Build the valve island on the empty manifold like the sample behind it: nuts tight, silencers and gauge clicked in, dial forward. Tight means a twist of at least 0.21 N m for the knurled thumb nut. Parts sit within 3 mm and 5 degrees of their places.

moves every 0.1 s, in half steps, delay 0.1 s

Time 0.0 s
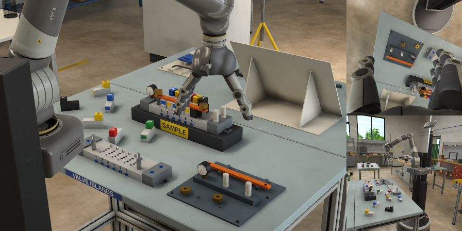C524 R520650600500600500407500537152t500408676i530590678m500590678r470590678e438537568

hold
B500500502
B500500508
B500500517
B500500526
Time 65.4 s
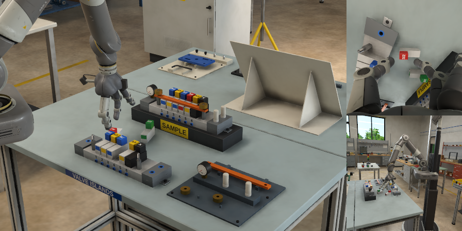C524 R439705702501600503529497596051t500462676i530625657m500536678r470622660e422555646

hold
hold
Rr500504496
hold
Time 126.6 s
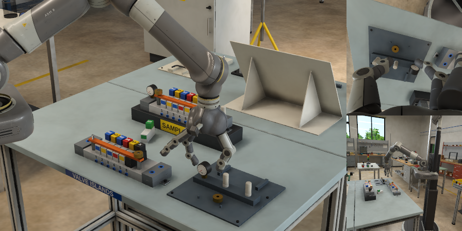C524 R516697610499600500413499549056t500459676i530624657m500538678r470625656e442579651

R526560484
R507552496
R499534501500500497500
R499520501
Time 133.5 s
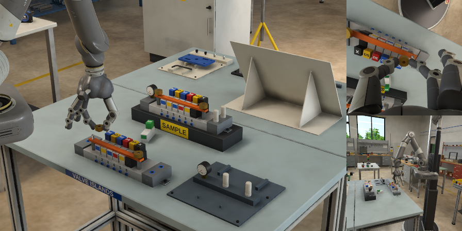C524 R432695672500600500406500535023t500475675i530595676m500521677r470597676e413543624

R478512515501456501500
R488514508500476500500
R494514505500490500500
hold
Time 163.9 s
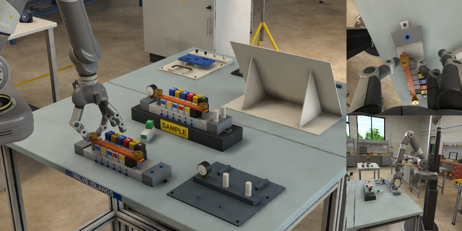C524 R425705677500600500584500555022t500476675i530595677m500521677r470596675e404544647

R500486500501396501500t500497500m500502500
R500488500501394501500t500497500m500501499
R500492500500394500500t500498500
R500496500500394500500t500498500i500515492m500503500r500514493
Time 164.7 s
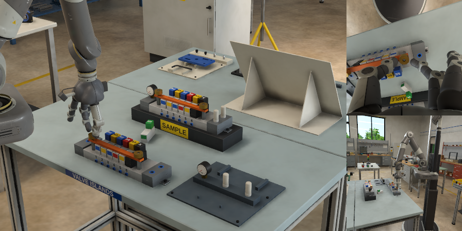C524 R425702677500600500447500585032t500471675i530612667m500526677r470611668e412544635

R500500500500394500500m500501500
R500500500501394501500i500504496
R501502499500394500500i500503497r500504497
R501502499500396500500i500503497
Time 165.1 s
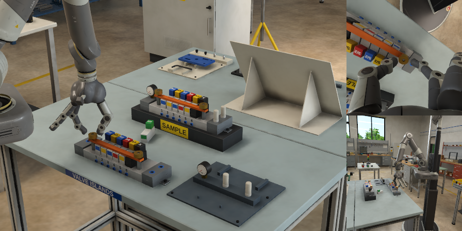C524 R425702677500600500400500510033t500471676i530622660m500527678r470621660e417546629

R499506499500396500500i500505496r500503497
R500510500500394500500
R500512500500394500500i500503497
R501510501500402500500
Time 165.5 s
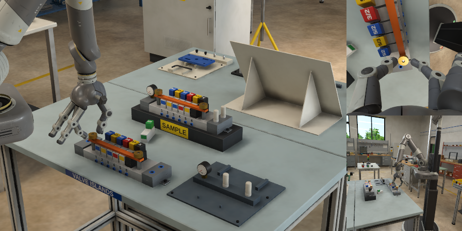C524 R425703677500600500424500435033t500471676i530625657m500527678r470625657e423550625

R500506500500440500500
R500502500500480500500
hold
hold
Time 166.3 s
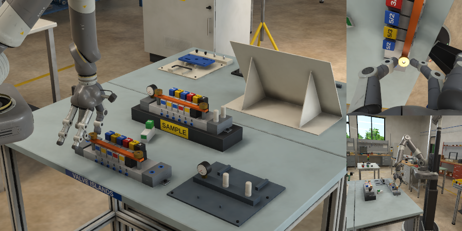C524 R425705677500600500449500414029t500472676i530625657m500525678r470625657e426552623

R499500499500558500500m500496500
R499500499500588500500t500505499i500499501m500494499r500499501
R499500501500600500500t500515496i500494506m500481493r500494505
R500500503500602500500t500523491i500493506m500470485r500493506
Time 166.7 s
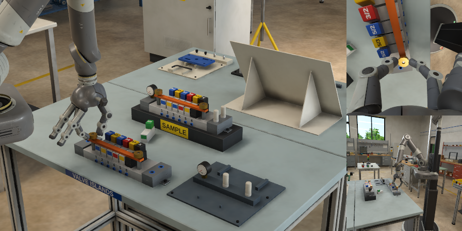C524 R425705677500600500413500450025t500473676i530625657m500521678r470624657e425551625

R500500500500602500500t500524490i500493506m500467483r500492506
R500498500500602500500t500524490i500492506m500466483r500492506
R500498500500602500500i500492506r500492506
R500498500500602500500i500492506r500492505
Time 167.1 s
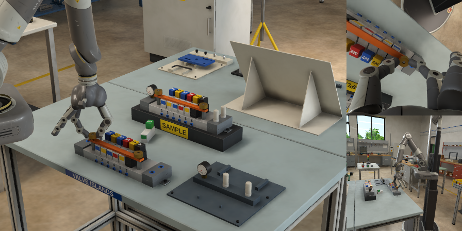C524 R425705677500600500401500516021t500476675i530617664m500520677r470616664e420549631

R500498500500602500500i500492505r500492505
R500498500499602499500i500492505r500492505
R500498500499602499500i500493504r500492505
R500498500500602500500i500493504r500492505
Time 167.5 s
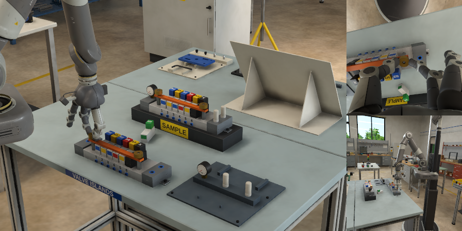C524 R425705677500600500450500587021t500476675i530606671m500520677r470605671e415546636

R501498499500602500500r500492504
R501498499500600500500
R501498499500602500500i500497501
R501498499500602500500r500497501
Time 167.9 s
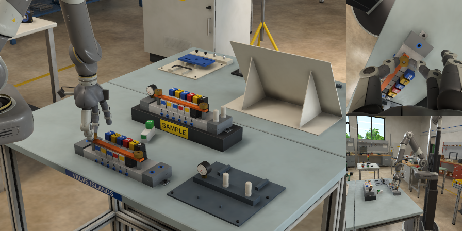C524 R425705677500600500525500597021t500476675i530600674m500520677r470597675e410545641

R500498497499600501500i500497501
R500498497499594501500i500496501
R500498497499558499500
R499498499499520499500
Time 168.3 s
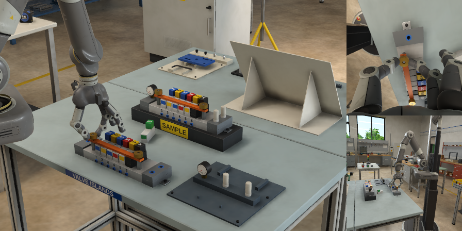C524 R425705677500600500583500556021t500476675i530595676m500520677r470594676e405544646

hold
hold
R500496497t500518494m500473489
R500494497500490500500t500506498m500490497
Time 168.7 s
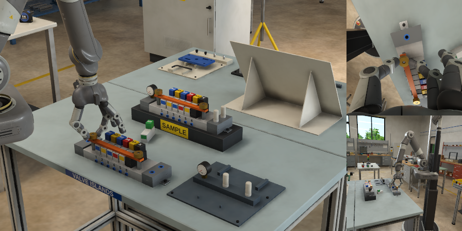C524 R425705677500600500585500553021t500476675i530594676m500520677r470594676e404544647

R499492499500454500500t500499500m500501500
R499488499500414500500t500498500m500502500
R499486499501394501500t500497500m500502499e521498458
R499488499499392501500t500497500e524500458
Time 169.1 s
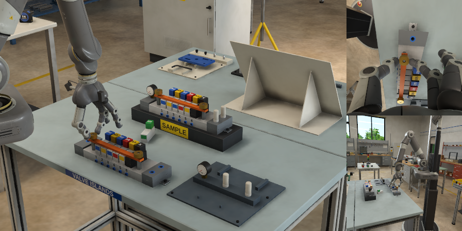C524 R425703677500600500554500584026t500474675i530594676m500523678r470594676e405543644

R500492500499394501500t500498500i500502499m500502500r500502499e522502468
R500496503500394500500i500516492m500503500r500515492
R500500500501394501500t500499500i500520489m500503501r500517491
R499500499501394501500t500499500r500517490
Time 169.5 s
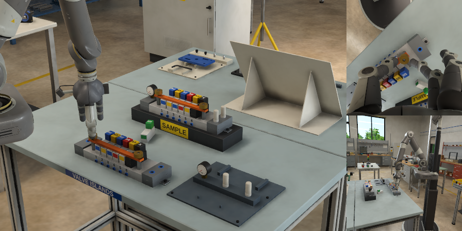C524 R425702677500600500475500597030t500472675i530603672m500525677r470602673e410543637

R501500499500394500500t500498500i500516489r500515490
R500500500500394500500m500501500r500513490
R499500501500396500500i500509493r500510492
R500500500500396500500
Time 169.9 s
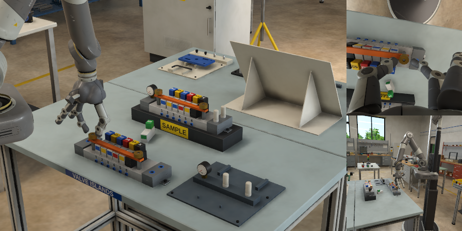C524 R425702677500600500418500557033t500471676i530621660m500527678r470619662e415545631

R500500497500394500500
R501502499500394500500i500501499
R500508500500394500500
R500510500500394500500
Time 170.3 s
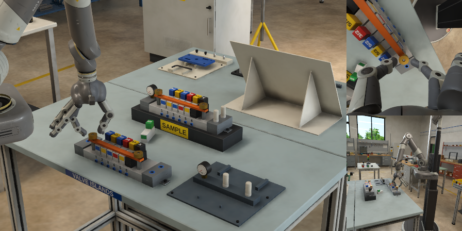C524 R425702677500600500405500470034t500470676i530624658m500527678r470624657e420548626

R500512500501394501500
R500510500501402501500i500502498
R500506500500440500500
R500502500
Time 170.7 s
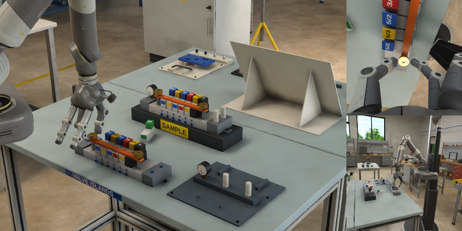C524 R425704677499600500451500413034t500470676i530623659m500527678r470624657e427553622

hold
hold
R501500499500504500500t500503500i500502498m500496500
R500500500500510500500t500504500
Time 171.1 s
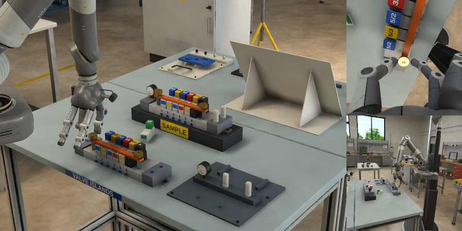C524 R425704677500600500453500412034t500470676i530623659m500527678r470624657e427553622

R499500501500518500500m500496500
R500500500500528500500t500504500m500495500e499498501
R499500499500558500500t500504499i500502498m500493498
R499500499500588500500t500513495i500499501m500480492r500494505
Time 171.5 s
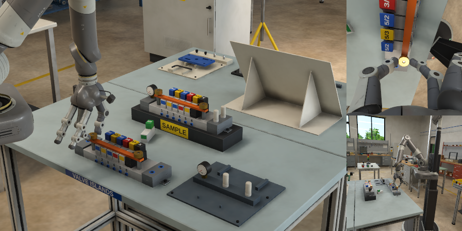C524 R425704677500600500442500419027t500473676i530622659m500523678r470624657e427553623

R499500501500600500500t500521491i500495504m500469485r500493506
R500500500500602500500t500523490i500492506m500468484r500492506
R500498500500602500500t500524491i500491507m500467484r500492506
R500498500499602499500t500523491i500492506r500492506
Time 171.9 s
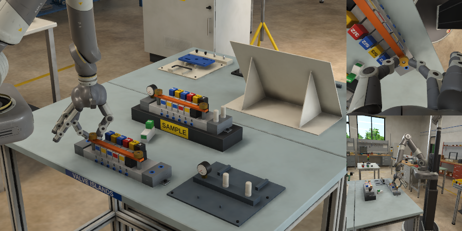C524 R425705677500600500403500477021t500475675i530617664m500520677r470618663e423550627

R500498500499602499500i500492505r500492505
R500498500500602500500i500495503r500492505e482490516
R500498500500602500500i500496503r500492505
R501498499500602500500i500494503r500492505
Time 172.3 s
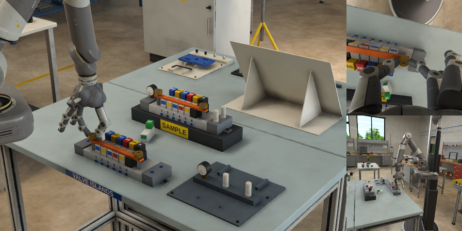C524 R425705677500600500420500561021t500476675i530607670m500520677r470607670e418548633

R500498500500602500500i500495503r500492505
R500498500500602500500i500501499r500494503
R501498499500602500500
R501498499500602500500
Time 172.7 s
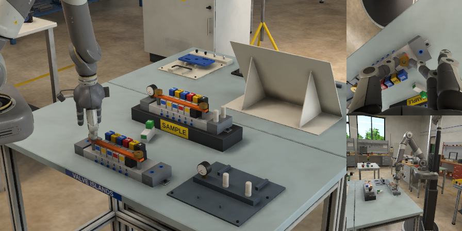C524 R425705677500600500486500599021t500476675i530600675m500520677r470598675e413546638

R501498499500602500500r500497501
R500498497500602500500
R500498497500602500500
R500498497499594501500
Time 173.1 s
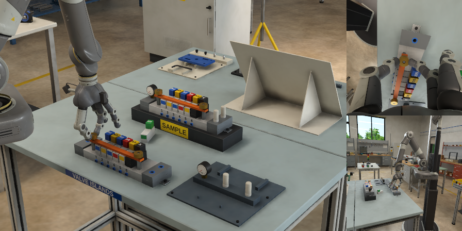C524 R425705677500600500560500580021t500476675i530603673m500520677r470595676e408544643

R500498497499558501500
R500498497499520499500
hold
R499498499500498500500
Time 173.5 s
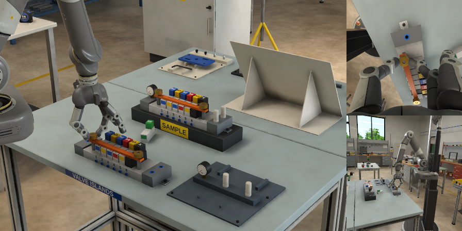C524 R425705677500600500585500553021t500476675i530603673m500520677r470595676e405544646

hold
hold
R500496497t500517494i500504498m500474489
R500494497500492500500t500506498i500501499m500491497
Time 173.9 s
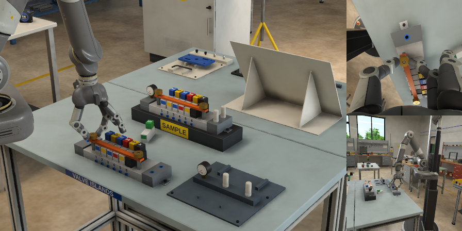C524 R425705677500600500585500553021t500476675i530603673m500520677r470595676e405544646

R499492499500454500500t500499500i500499500m500501500
R499488499500414500500t500498500i500499501m500502500
R500486500500396500500t500497500i500496502m500502500
R500488500500392500500t500497500m500501499
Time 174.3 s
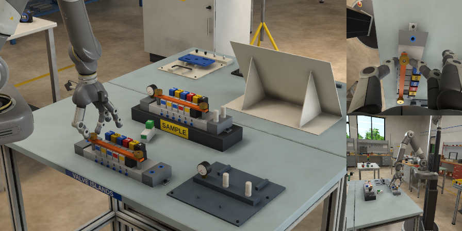C524 R425703677500600500554500584025t500475675i530604673m500523678r470595676e406543643

R500492500499392501500t500498500i500505497m500503500r500508496
R500496500499394501500t500498500i500515490m500503500r500518490
R500500500500394500500t500498501i500519487m500503501r500520488
R499500499500394500500i500515488r500518488
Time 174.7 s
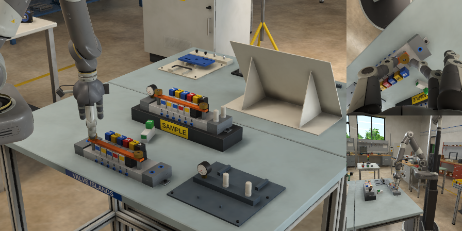C524 R425701677500600500475500597030t500472675i530610669m500526677r470606670e410544636

R499500499500394500500i500510491r500513490e528512468
R500500500501394501500i500505495m500501500r500509493
R500500500501396501500i500503497
R500500500500396500500i500506494r500503498
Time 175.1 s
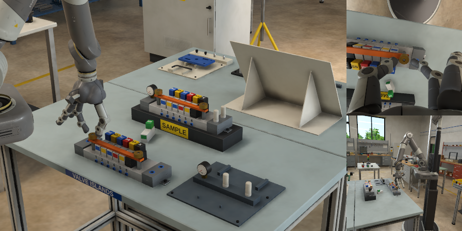C524 R425701677500600500413500549033t500470676i530618663m500527678r470623659e416546630

R500502500500394500500r500501499
R500504500500394500500
R501506499500394500500r500501499
R499508499500394500500
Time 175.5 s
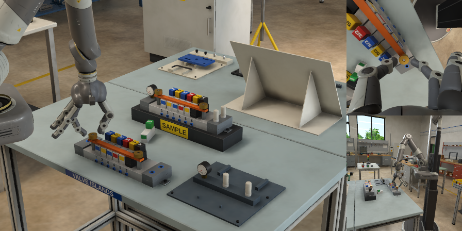C524 R425702677500600500405500470034t500470676i530618662m500527678r470622659e422549625

R500510500500394500500
R500512500500402500500
R500508500500440500500
hold
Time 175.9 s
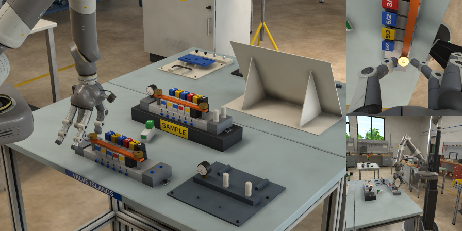C524 R425704677500600499446499416034t500470676i530619662m500527678r470624658e427553622

R500498500500498500500
hold
hold
R500502500500504500500t500504500m500496500r500501499
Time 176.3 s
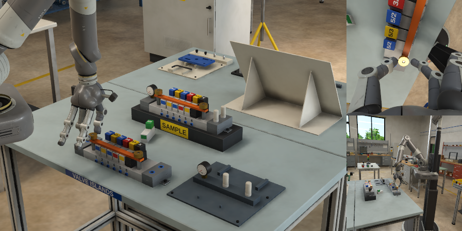C524 R425704677500600499454499411034t500470676i530619662m500527678r470624658e428554621

R500502500501510499500t500505500m500495500
R500500500501518499500t500505500m500495500
R499500499500530500500t500499500m500495500
R499500499499558501500t500509497i500504496m500487496r500500499
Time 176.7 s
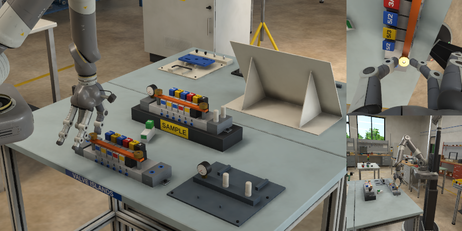C524 R425704677500600500445500417027t500473676i530619662m500524678r470623659e427553622

R500500500500586500500t500518493i500501499m500475489r500497503
R499500501500598500500t500526489i500497502m500467483r500493505
R499500501500604500500i500495504r500492506
R500498500500606500500t500525490i500495504m500467484r500492506e482488519
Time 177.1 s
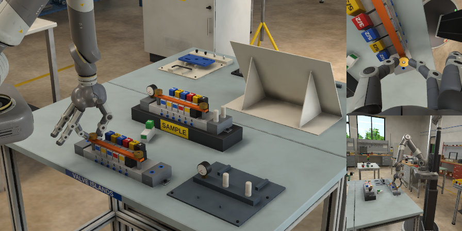C524 R425705677500600500405500467021t500475675i530614666m500520677r470617664e424551626

R500498500500604500500i500497502r500492505
R500498500500606500500r500492505
R500498500500602500500i500498501m500466483r500493505
R500498500500566500500i500497502r500492505
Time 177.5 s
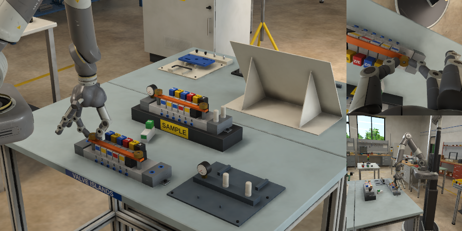C524 R425705677500600500407500536021t500476675i530609669m500521677r470608670e420548631

R500498500500524500500t500523491i500496502m500467484r500494503
Ri500496502r500500499
R500500500500498500500r500499500
Ri500495502r500496502
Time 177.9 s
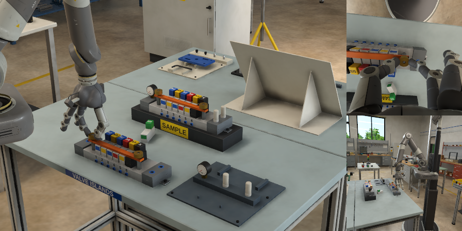C524 R425705677500600500421500561021t500476675i530604672m500521677r470602673e418547633

Ri500495503
Ri500494503
hold
Rt500513496i500498500m500481493
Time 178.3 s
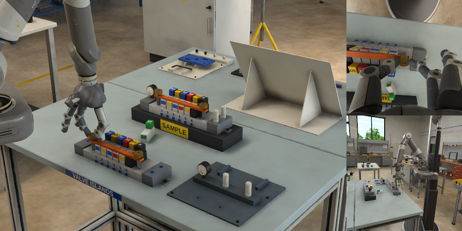C524 R425705677500600500420500560021t500476675i530599675m500521677r470598675e418548633

R500498500t500501500i500503499m500498500r500501500
R500492500500516500500t500499500m500501500
R500488500500546500500t500498500i500503499m500502500
R500488500500568500500t500497499m500503499
R500494500500576500500
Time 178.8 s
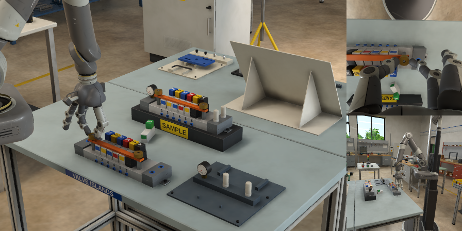C524 R425703677500600500431500572025t500475676i530601674m500523678r470599675e416546633

R501504501500576500500t500498500i500508495m500503500r500508495
R501514501500576500500t500498500i500514491m500503500r500517489
R500518500500560500500t500498501i500515490r500518488
R500510500500530500500i500514490r500515490
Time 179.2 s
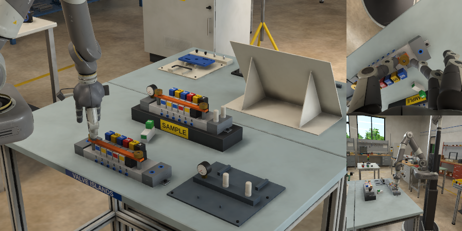C524 R425704677500600500482500598030t500472675i530607670m500526678r470605671e413545637

Ri500511491m500501501r500511491
Rr500508494
Ri500504496
Rt500505500i500503498m500495500r500503497
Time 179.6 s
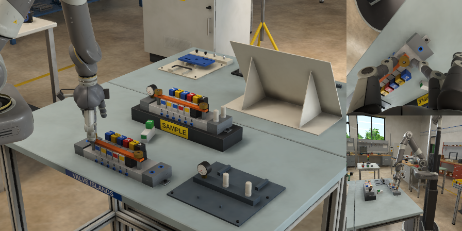C524 R425705677500600500495500600034t500471676i530622659m500528678r470622660e413546639

R500502500500498500500m500494500
R499502499t500505500m500494500r500501499
R500500500500498500500t500505500m500494500
R500500500500502500500t500504499i500499501m500492498r500500501
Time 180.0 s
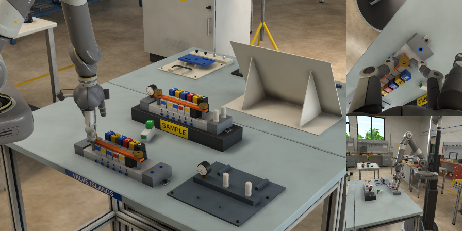C524 R425706677500600500494500600026t500474676i530625657m500523679r470624657e413546640

R500500500500508500500t500516494i500495504m500475489r500495505
R500500500500516500500t500526488i500493506m500460479r500493506
R500500500500524500500t500530485i500493506m500456474r500490508
R500500500500524500500t500531486i500492506m500455475r500491507
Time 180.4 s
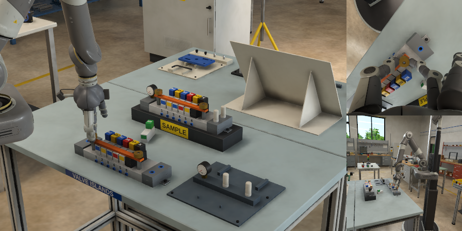C524 R425706677500600500500500600022t500476676i530621660m500521678r470621660e412546640

R500498500500514500500t500530486i500492506r500492506
R500498500i500492506r500492505
Ri500492505r500492505
Ri500492505r500493505
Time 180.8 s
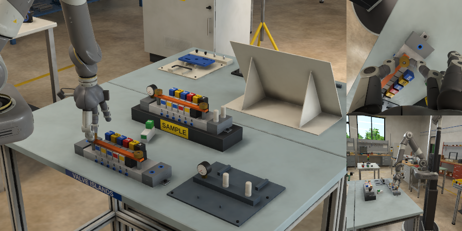C524 R425706677500600500510500599022t500476675i530612667m500521678r470611668e412546641

Ri500494504r500492505
Ri500493504r500495503
Ri500495503r500501499
Ri500498501r500501499
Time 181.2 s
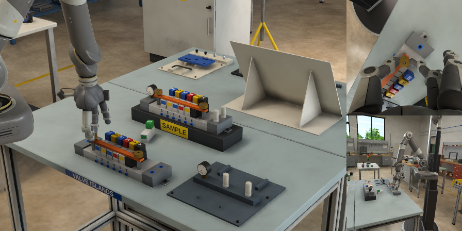C524 R425706677500600500510500600021t500477675i530604673m500521678r470601674e412546641

Ri500498500r500499500
hold
Ri500498501r500496502
R500498500500504500500i500495502r500496502
R500498500500524500500
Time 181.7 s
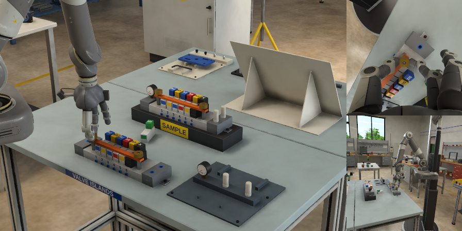C524 R425706677500600500510500599021t500477675i530599674m500521678r470601674e412546641

R500496500499548499500
R500496500499558499500
R501498501500558500500r500498500
R501498501500538500500
